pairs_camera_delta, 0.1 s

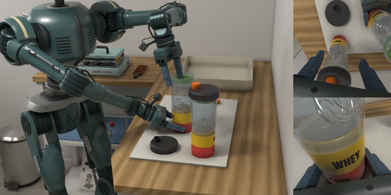R 138 106 1771, 94 34 9, -5 37 -93, 77. L 97 -64 1559, 25 94 25, 54 -35 77, 71. Base. Camera 799, -3 -93 -38

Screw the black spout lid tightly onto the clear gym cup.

R: position x=+0 y=+0 z=+0 rotation rx=+0.1 ry=+0.0 rz=+0.0 grip=-4 | L: position x=-28 y=+36 z=-7 rotation rx=-0.8 ry=-18.3 rz=-8.2 grip=+39 | base forward=+0 left=+0 turn_left=+0.0
